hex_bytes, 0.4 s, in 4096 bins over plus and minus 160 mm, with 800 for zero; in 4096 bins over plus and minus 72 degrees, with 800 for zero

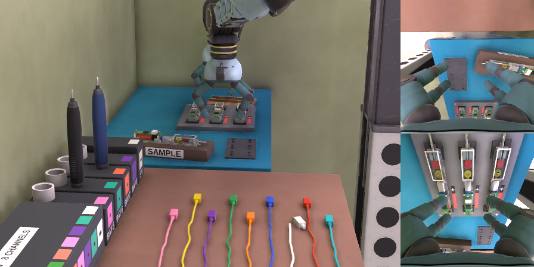R 46 442 1794, -2 100 -7, 99 1 -11, 62, tips 19 -39 122, 19 39 121, -19 38 121, -19 -38 121. L 52 416 1477, 0 100 0, -99 0 12, 61, tips 19 39 122, 19 -39 122, -19 -38 122, -19 39 122. Base. Camera 526, 0 30 95, 100 0 0

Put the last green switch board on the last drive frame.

8F17F961E8008008007108008008008008008008008008008008008007FC7FA7FA800800800739800800800800800800800800800800800800800800800
